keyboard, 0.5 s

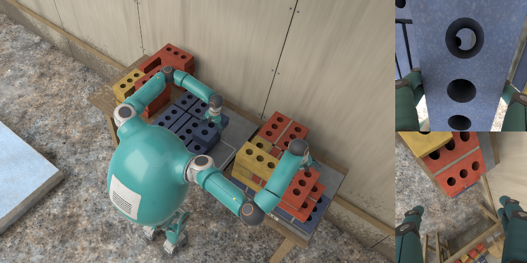R 501 1238 699, 36 93 5, 83 -35 44, 126, tips 0 -75 146, 12 74 147, -12 74 147. L 125 1458 1104, -5 100 4, 81 6 -59, 96, tips 0 60 145, 12 -53 147, -12 -53 147. Base. Camera 1704, 3 80 59, 100 -4 0

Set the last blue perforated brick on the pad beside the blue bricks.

L> d61 f79 s58 e1 x15
